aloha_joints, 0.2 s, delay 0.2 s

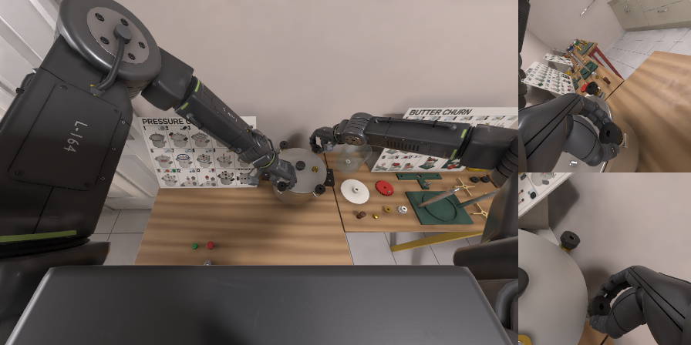R joints 88 55 -114 100 59 -33 40, 557 -224 164, 0 0 -100, 91 40 0, 24, tips 13 21 104, 21 57 105, 5 58 105, -9 36 47, -18 35 43. L joints 111 0 -143 103 20 6 79, 394 -78 164, 0 0 -100, 7 100 0, 25, tips 12 -21 104, 20 -59 105, 6 -57 105, -8 -36 47, -18 -35 42. Torso joints 876. Base. Head 0 58. Camera 123 -1 681, 53 0 -85, 0 -100 0
[1.930, 0.000, -2.494, 1.802, 0.345, 0.102, 1.382, 0.30, 0.012, -0.021, 0.104, 0.020, -0.059, 0.105, 0.006, -0.057, 0.105, -0.008, -0.036, 0.047, -0.018, -0.035, 0.042, 1.535, 0.955, -1.985, 1.740, 1.024, -0.574, 0.700, 0.30, 0.013, 0.021, 0.104, 0.021, 0.057, 0.105, 0.005, 0.058, 0.105, -0.009, 0.036, 0.047, -0.018, 0.035, 0.043, 0.876, 0.000, 0.000, 0.000, -0.001, 1.012]

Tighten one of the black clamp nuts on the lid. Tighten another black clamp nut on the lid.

[1.937, -0.001, -2.494, 1.805, 0.346, 0.105, 1.385, 0.11, 0.016, -0.045, 0.096, 0.018, -0.045, 0.101, 0.005, -0.047, 0.101, -0.008, -0.036, 0.047, -0.018, -0.034, 0.043, 1.581, 0.947, -2.041, 1.712, 1.164, -0.512, 0.515, 0.11, 0.021, 0.049, 0.093, 0.018, 0.042, 0.100, 0.005, 0.045, 0.100, -0.009, 0.035, 0.047, -0.017, 0.034, 0.043, 0.874, 0.000, 0.000, 0.000, -0.001, 1.012]
